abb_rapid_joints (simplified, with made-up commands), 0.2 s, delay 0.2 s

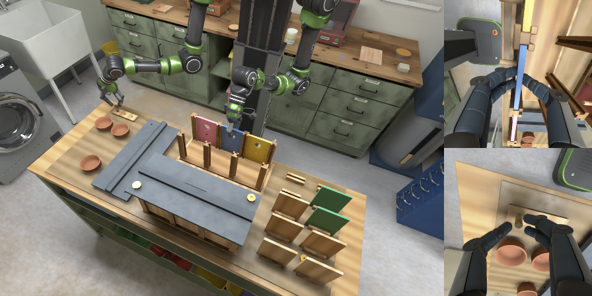R joints 44 5 98 -18 -67 -152, 400 -573 72, 0 0 -100, -34 94 0, 19, tips 0 -18 145, 12 17 146, -12 17 146. L joints -32 -11 131 -20 -85 -153, 391 68 171, 0 0 -100, 100 0 0, 1, tips 0 11 144, 12 -8 145, -12 -8 145. Torso joints 746. Base. Camera 1062 286 936, -58 -23 -78, -41 91 4
T_ROB_R: MoveAbsJ [43.9,4.6,98.1,-18.1,-66.9,-151.8], v10, fine, tool0;
T_ROB_R: g_MoveTo 18.7;
T_ROB_R: Set_thumb [0.0,-18.4,145.0];
T_ROB_R: Set_index [11.5,17.4,146.4];
T_ROB_R: Set_middle [-11.5,17.4,146.2];
T_ROB_L: MoveAbsJ [-32.2,-10.5,131.1,-20.0,-85.2,-152.5], v10, fine, tool0;
T_ROB_L: g_MoveTo 1.5;
T_ROB_L: Set_thumb [0.0,10.9,143.9];
T_ROB_L: Set_index [11.5,-7.8,145.2];
T_ROB_L: Set_middle [-11.5,-7.6,145.2];
Set_torso [745.9];
Set_base [0.0,0.0,0.0];

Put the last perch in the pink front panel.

T_ROB_R: MoveAbsJ [43.8,4.5,95.9,-18.3,-64.5,-151.3], v50, fine, tool0;
T_ROB_R: g_MoveTo 14.2;
T_ROB_R: Set_thumb [0.0,-15.0,144.1];
T_ROB_R: Set_index [11.5,14.5,145.4];
T_ROB_R: Set_middle [-11.5,14.8,145.9];
T_ROB_L: MoveAbsJ [-32.3,-10.9,130.5,-20.1,-84.4,-152.2], v20, fine, tool0;
T_ROB_L: g_MoveTo 0.0;
T_ROB_L: Set_thumb [0.0,-18.3,127.2];
T_ROB_L: Set_index [11.5,12.0,135.3];
T_ROB_L: Set_middle [-11.5,14.3,133.3];
Set_base [0.1,0.1,0.0];
